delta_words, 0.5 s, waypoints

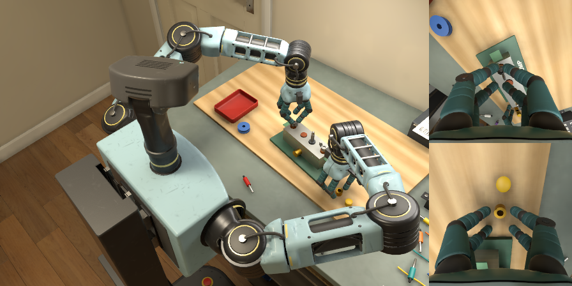R 260 1003 697, 0 100 0, -83 0 -56, 31, tips 19 -23 131, 19 24 131, -19 23 131, -19 -23 131. L 162 908 901, 0 100 0, 99 0 14, 5, tips 19 11 131, 19 -11 131, -19 -11 131, -19 11 131. Base. Camera 1033, -7 75 66, 100 9 0

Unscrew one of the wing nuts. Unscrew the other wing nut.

R left 3 up 53 away 14 cw 5 close 8t500505500i500494500m500495500r500506500 L open 1t500500500i500500500m500500500r500500500 B500500500
